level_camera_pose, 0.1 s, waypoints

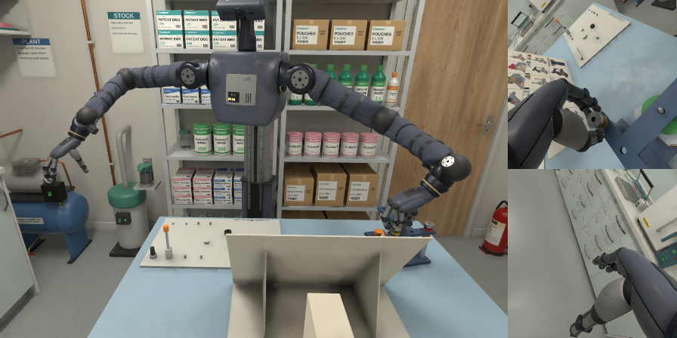R -676 430 1024, 0 100 0, -70 0 -71, 96, tips 15 -12 123, 21 106 124, 4 106 125, -13 107 122, -28 104 102. L 422 474 757, 0 100 0, 100 1 -9, 24, tips 14 -25 125, 25 -65 126, 6 -64 125, -10 -43 56, -22 -42 51. Base. Camera 615, 0 37 93, 100 -1 0
R331608506500600500430500429096t500500500i500500500m500500500r500500500l500500500 L605618439500600500600501491024t500500500i500500500m500500500r500500500l500500500 B500500500

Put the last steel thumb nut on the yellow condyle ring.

R331607506500600499430500429096 L605618439500600500596500528036t500505500i500492500m500494500r500500503l501501501
